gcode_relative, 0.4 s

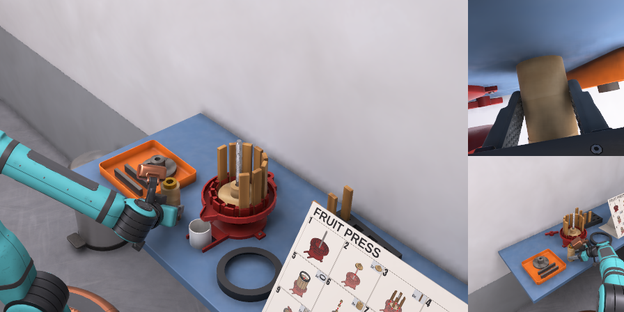R 445 -1 38, 56 66 -50, -76 65 0, 47. Camera 114 -1301 1165, 30 75 -59, 93 -37 0

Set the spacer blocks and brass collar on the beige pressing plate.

G91 G1 X1.5 Y-0.9 Z42.3 A0.0 B-0.1 C-2.0 S37.4
